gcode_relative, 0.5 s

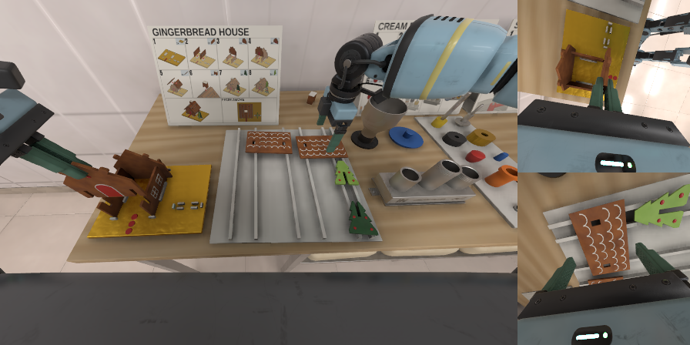R 594 -204 75, 0 1 -100, -100 -3 0, 109. L 375 320 186, 2 -34 -94, -100 -4 0, 5. Base. Head 0 54. Camera 191 0 431, 59 0 -81, 0 -100 0

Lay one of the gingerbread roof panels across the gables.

T1 G91 G1 X-1.2 Y2.2 Z-34.4 A-0.5 B-0.4 C-0.1 S109.0
T2 G91 G1 X0.1 Y-1.4 Z-25.6 A0.0 B0.0 C0.0 S0.0
